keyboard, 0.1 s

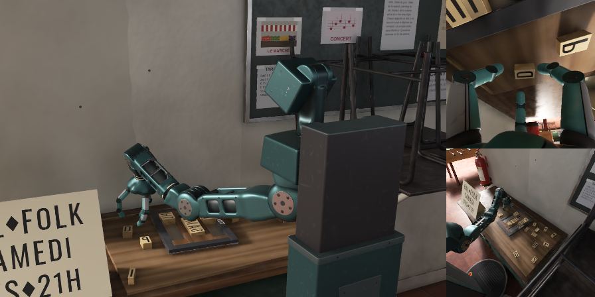R -298 689 1528, -24 97 -5, -42 -15 -89, 68, tips 0 -43 152, 36 21 152, -37 21 152. Base. Camera 765, 0 28 96, 100 -1 0

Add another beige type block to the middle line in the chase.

> a8 f1 s3 i1 q1 j2
